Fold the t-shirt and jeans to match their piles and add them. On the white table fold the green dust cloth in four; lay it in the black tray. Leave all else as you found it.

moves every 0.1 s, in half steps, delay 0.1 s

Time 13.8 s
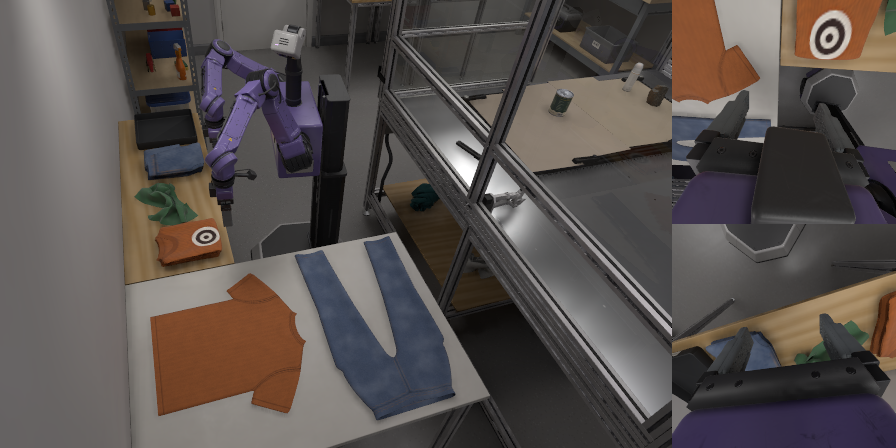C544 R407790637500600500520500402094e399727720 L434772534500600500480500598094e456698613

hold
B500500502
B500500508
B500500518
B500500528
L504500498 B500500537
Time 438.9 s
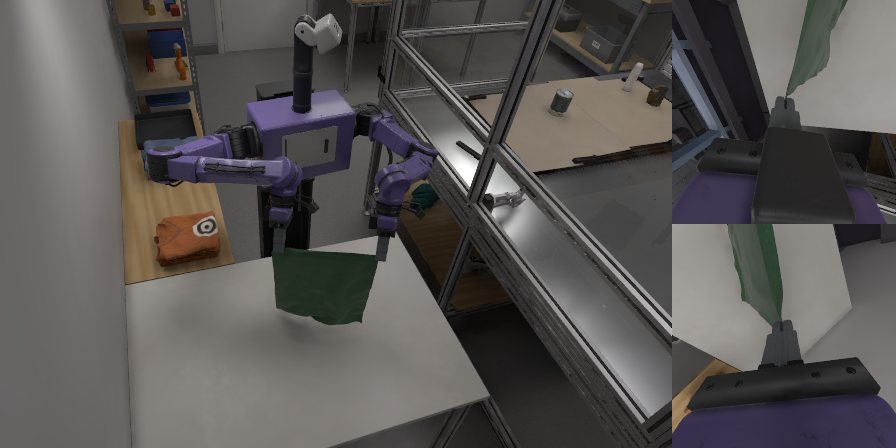C544 R481749476496590456491456411002e401709514 L551744469495590457509544589002e587725563

hold
hold
hold
hold
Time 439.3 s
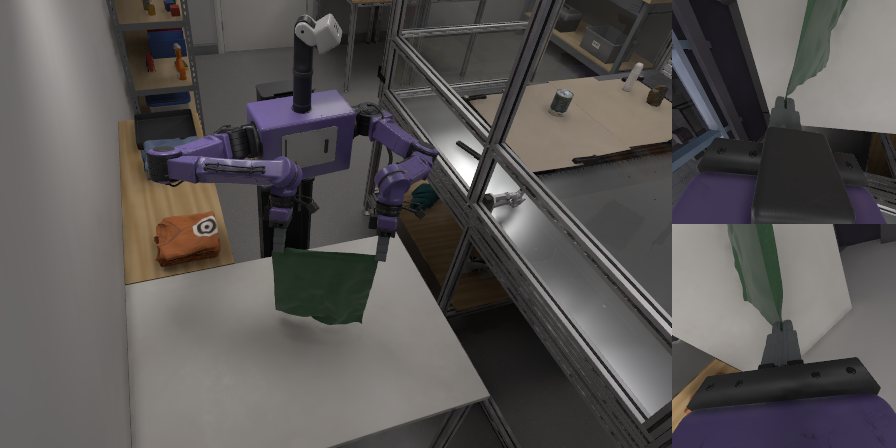C544 R481749476496590456491456411002e401709514 L551744469495590457509544589002e587725563

hold
hold
hold
hold
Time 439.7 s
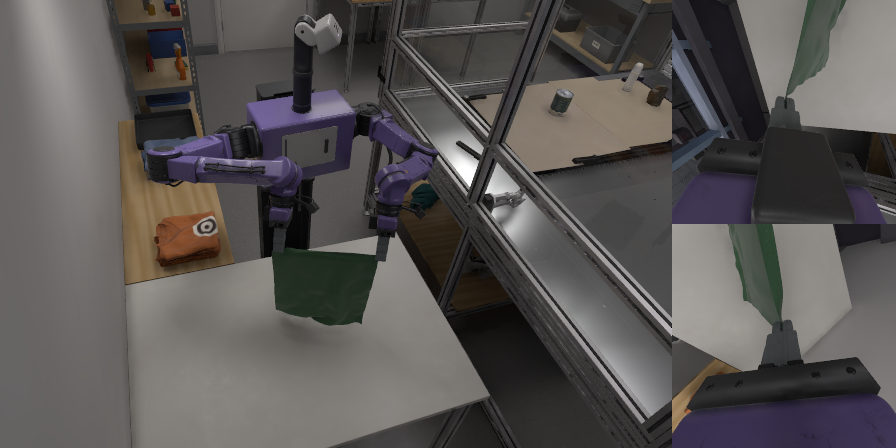C544 R481749476496590456491456411002e401709514 L551744469495590457509544589002e587725563

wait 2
R498492496499500502500 L502492497497500500500
R497486493496500502500 L502486494496500499500
R499480492494500501500 L501480491494500501500e495500496
R499478492494500501500 L501478491493500500500
R497478490494500501500 L501478491
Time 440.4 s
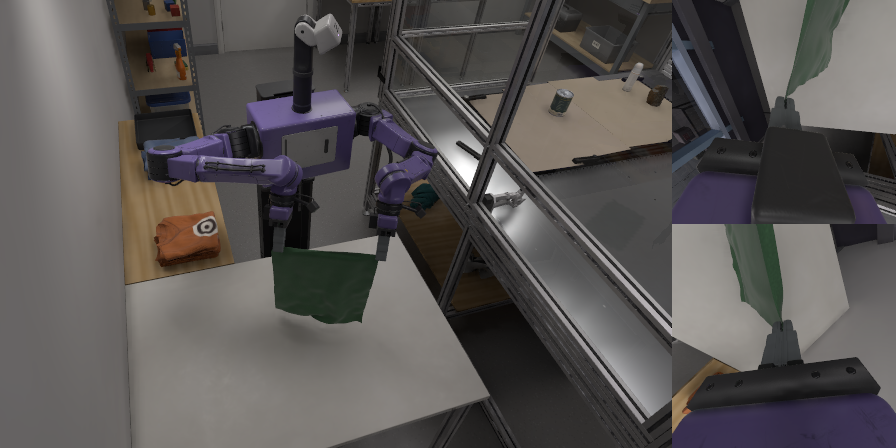C544 R481747475496589455491455411002e401708514 L551742468495589455509545589002e586725563

R497480490494500501500 L501480491493498500500
R497486493 L502484494
hold
hold
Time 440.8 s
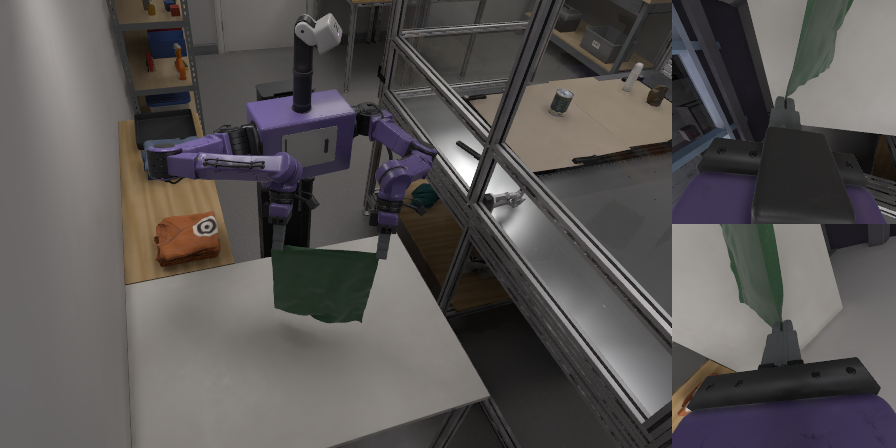C544 R481744474496588452492452413002e401706514 L551739466495588452509548587002e586724563

L503498500
L503498500500500500500
hold
L503498500
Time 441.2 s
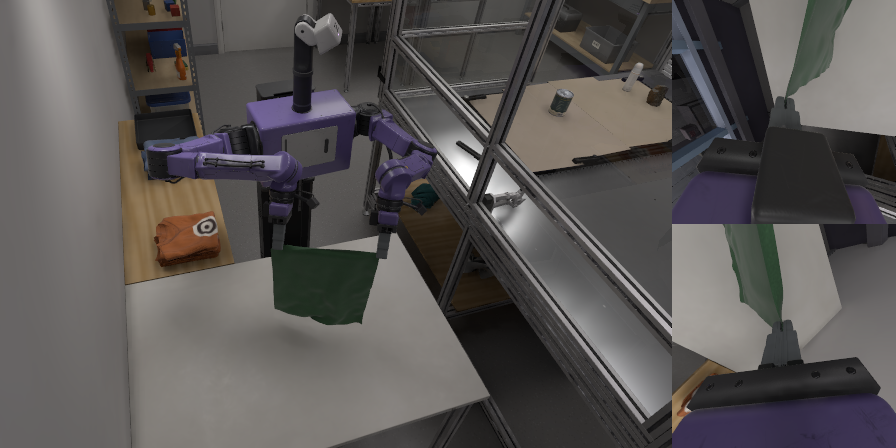C544 R481743474496588452492452413002e401706514 L551739466495587452509548587002e586724563

hold
hold
hold
hold
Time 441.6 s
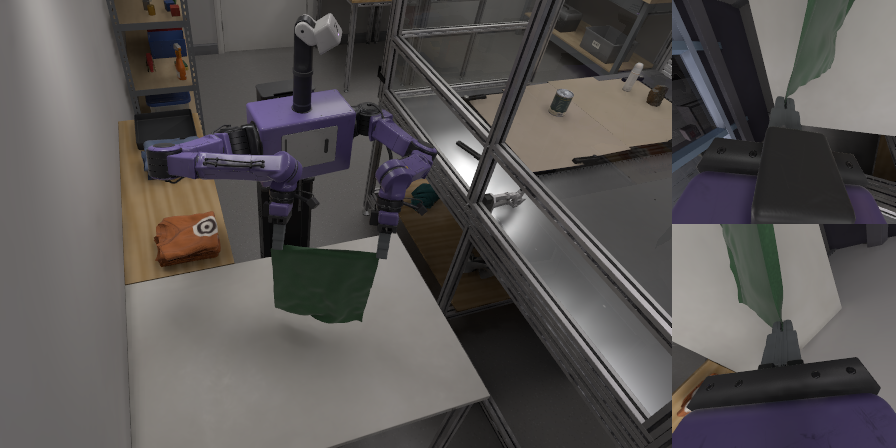C544 R481743474496588452492452413002e401706514 L551739466495588452509548587002e586724563

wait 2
R498498503502500501500 L503498502501500498500
R500496507504500501500 L503498507504500498500
R501494513507500500500 L503496512506500499500
R500496520507502500500 L503496520508498499500
R501496526507502500500 L506498526508500499500
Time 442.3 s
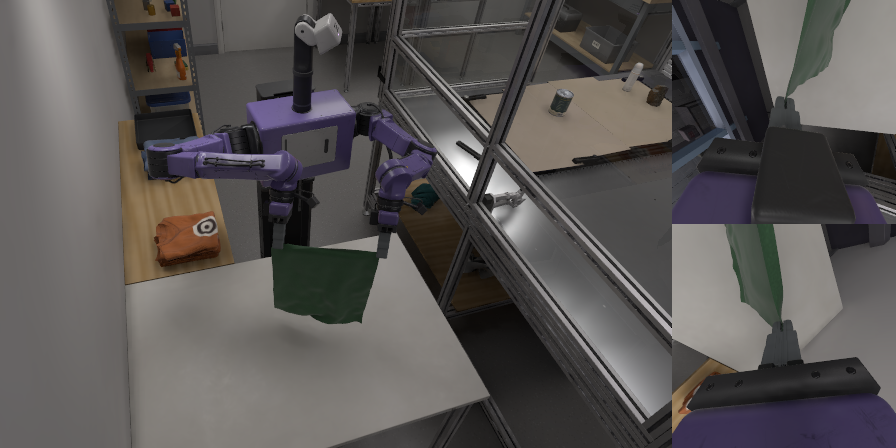C544 R481743474496588453492453412002e401706514 L551739467495588453509547588002e586723563

R501496530507502500500 L507498532508500499500
R503494534508500499500 L507498535508500499500
R502494538508500499500 L507498537508500499500e518500513
R503494544513500499500 L507498545511500498500e518498513
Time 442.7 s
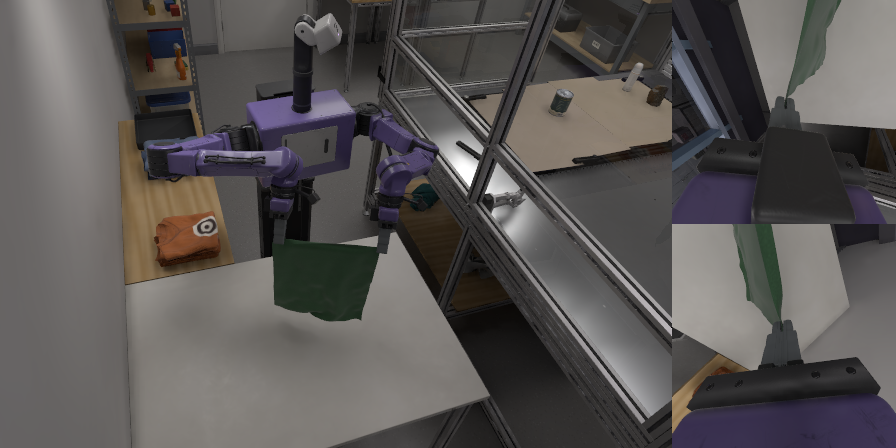C544 R482742480496591458491458410002e401705515 L552738472496591458509542590002e588722565

R503496554516500499500 L509500553516500499500e519494514
R505494565520500500500 L509500566520498497500e523486519
R506494576521500498500 L511500577521498498500
R507494586523500499500 L511500587522500496500
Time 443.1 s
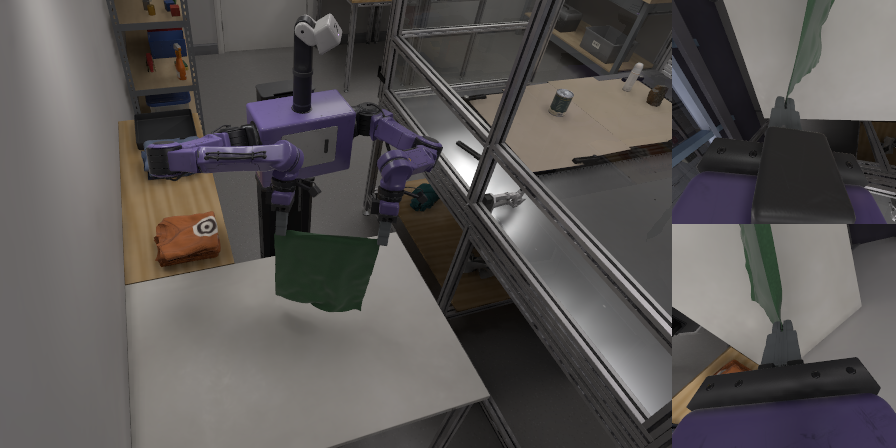C544 R482741489497594466491466406002e402704515 L553738481496594466509534593002e592721568

R508494592521502498500e506502495 L513500591522500496500
R508496595523502499500 L512500593522500496500
R509498593523500499500 L512502593524500498500e533478539
R508500592523500499500 L513504591521500498500e534480542
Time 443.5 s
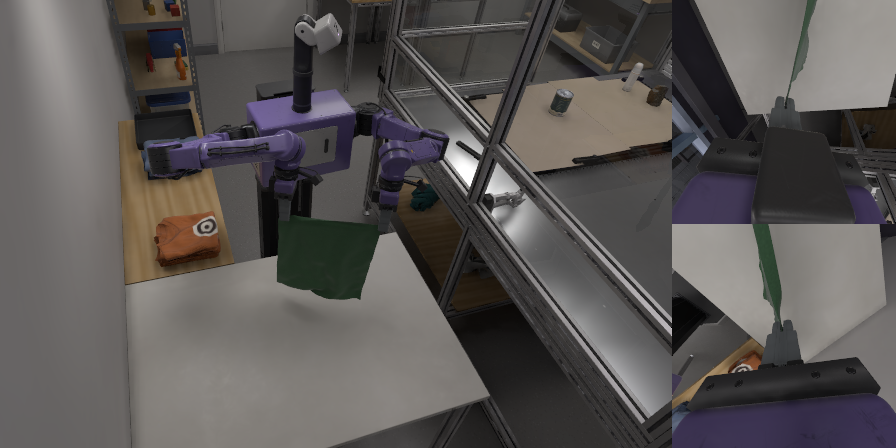C544 R484740504498597477490477403002e403704514 L554738496498597477510523597002e599717574

R508500592521500498500 L512504590521500498500e533482543
R508502592518500498500 L512506593520500497500e532478545
R508502595518500498500 L511506594521500498500e530478547
R508504592520500500500 L512508593521500498500e529480548
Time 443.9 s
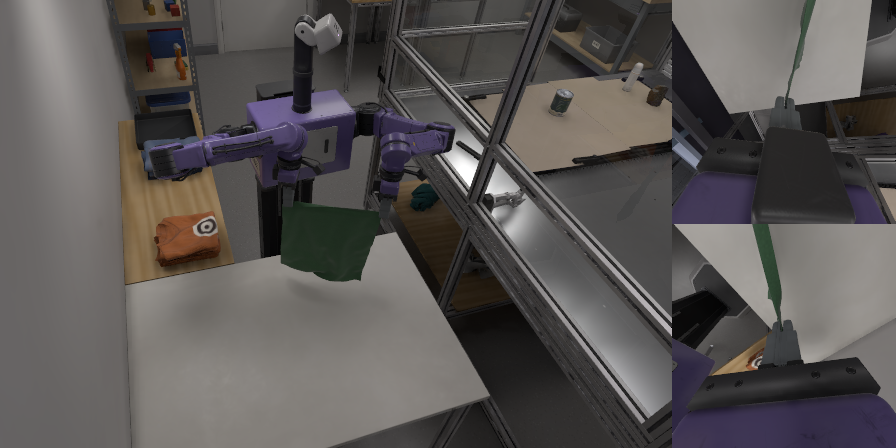C544 R485740517499599487490487401002e404705513 L555739509499599487510513599002e603715580

R507504589520500500500 L511508587521500498500e524480545
R505506578520500500500 L510508579520500497500e519482538
R505506568518500498500 L510508569520500497500
R503506557516500499500 L508508557516500499500
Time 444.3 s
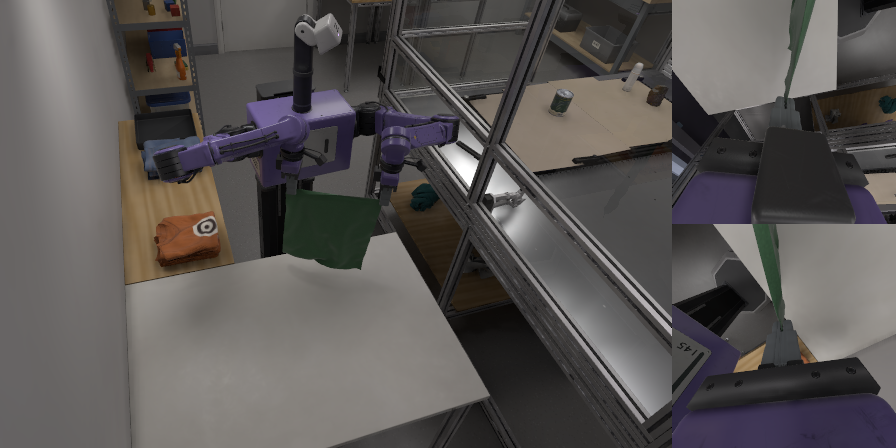C544 R487741533500600499490499400002e409706511 L557741525500600499510501599002e608711589

R504506550513500499500 L506508549511500498500
R503508544510500500500 L506508544508500499500
R502508541507500500500 L506508539
R501508536507500500500 L505510534508500499500
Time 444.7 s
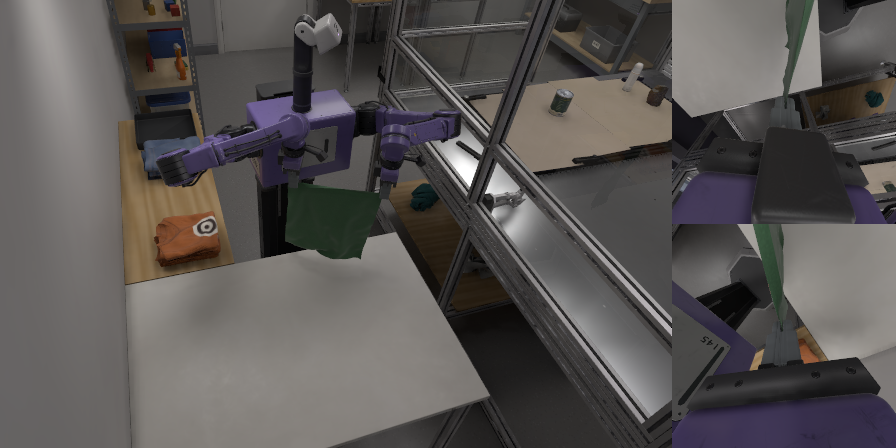C544 R488742541501600505490505401002e411708509 L558742534500600505510495599002e610710593

R501508530507500500500 L503510530
R501510523507500500500 L504510522508500499500
R498510516 L503510517
R500508510504500501500
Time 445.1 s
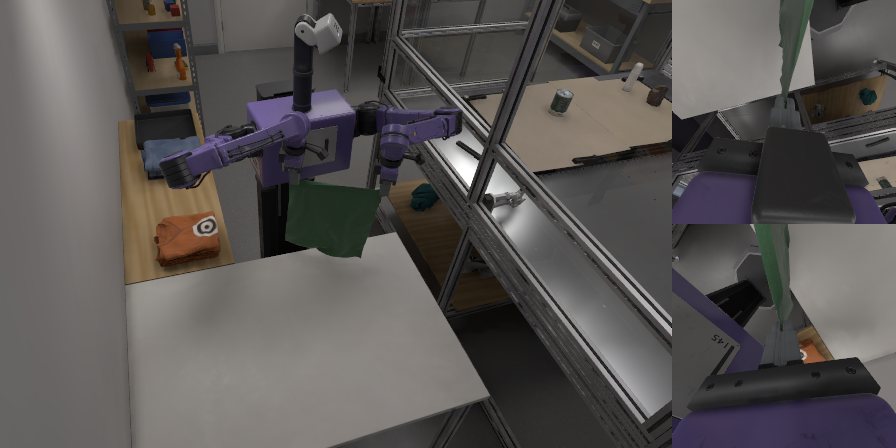C544 R488744546501600509490509401002e412709508 L558744538501600509510491599002e611710595

hold
hold
hold
R497500500
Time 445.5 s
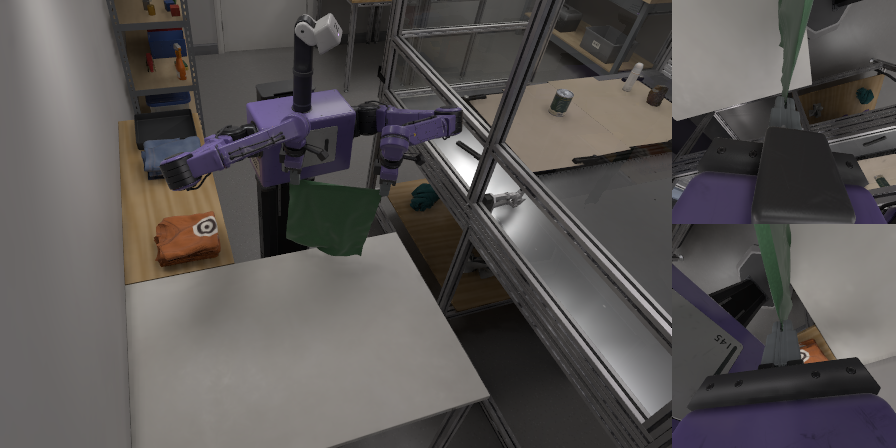C544 R488745546501599510490510401002e413709508 L559744539501600510510490599002e611710596

R497502500500500500500 L501502498
R497506500 L501506498
R497510498 L501510496
R496514495499500502500 L501514496
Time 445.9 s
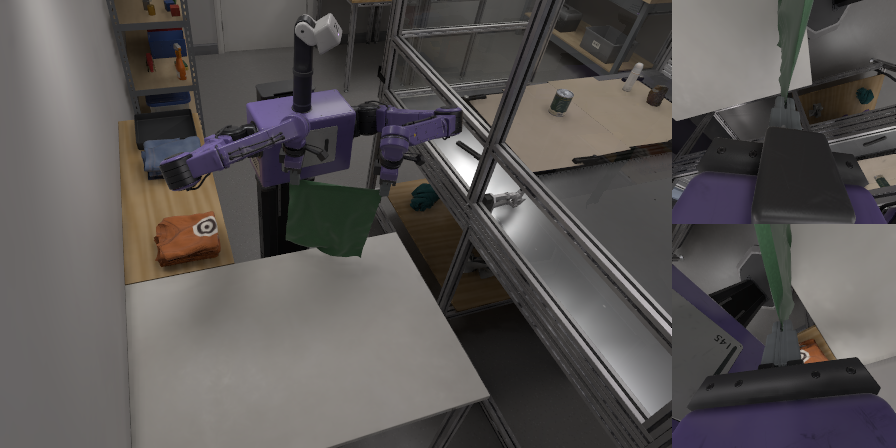C544 R488745546501599510490510401002e412710508 L559745539501600510510490599002e611710595

R499516492 L500514493
R497516490 L500516490498500499500
R498514489 L501514488e501518491
R497514488497500500500 L499514487
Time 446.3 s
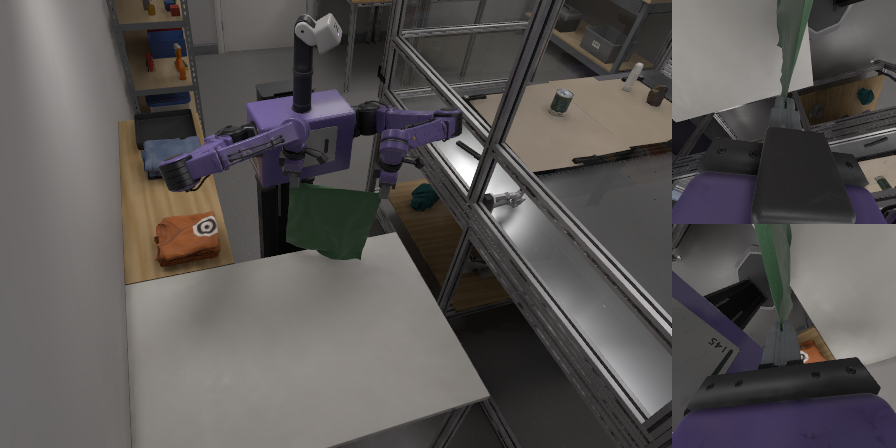C544 R488748545501600509490510401002e411711508 L558747538501600510510490599002e611712594

R496514485 L501512486497500500500
R496514485497500500500 L500514483497500500500
R496512482497500500500 L500512480496500499500
R495510479496500502500 L499512477496500499500
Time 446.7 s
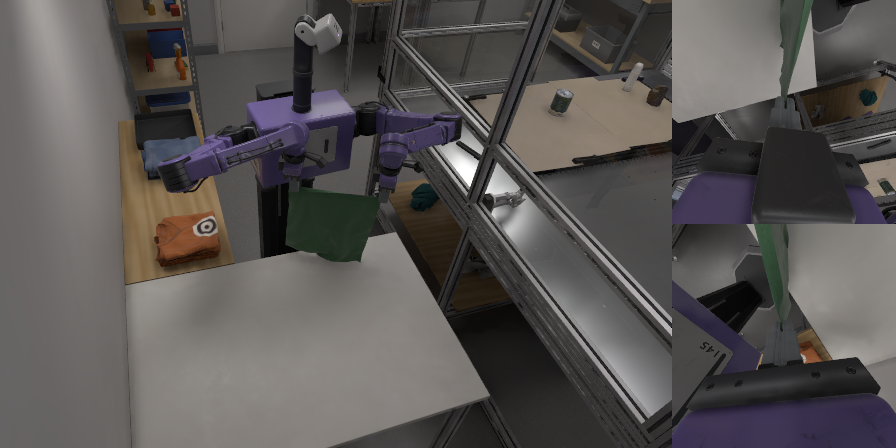C544 R488750542501600508490508401002e410712508 L558750535500600508510492599002e611715592

R496510475494500501500 L499510474496500499500
R496510472 L498510472494500501500
R495512469494500501500 L499512470494500501500
R493514468 L498514469494500501500
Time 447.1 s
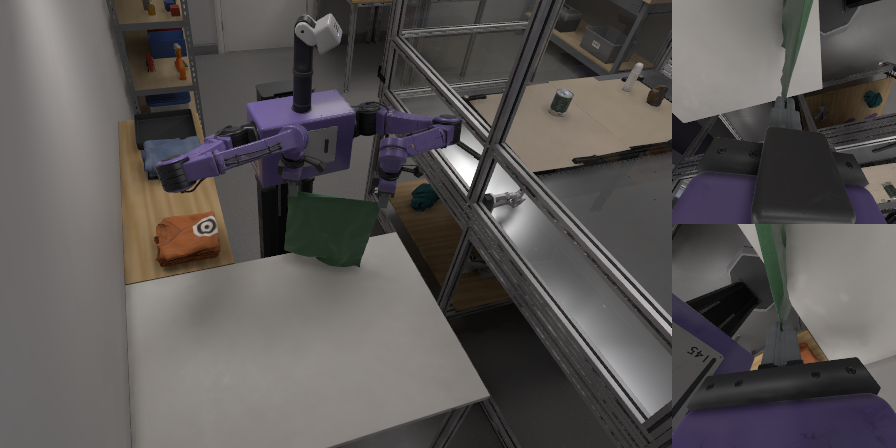C544 R487752538501600505490506401002e408712509 L558751531500600506510494599002e610716590

R495516466496500502500 L497516466496500499500
R496518465496500502500 L497518466496500499500
R495522462 L498522462
R494526461497500500500 L498526459496500499500
